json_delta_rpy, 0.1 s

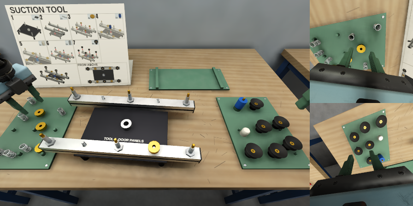R 419 -381 1017, 0 0 -100, 9 100 0, 46. L 505 409 914, 0 1 -100, 92 -39 0, 47. Base. Head 0 50. Camera 200 0 1281, 65 0 -76, 0 -100 0

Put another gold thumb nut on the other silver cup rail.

{}
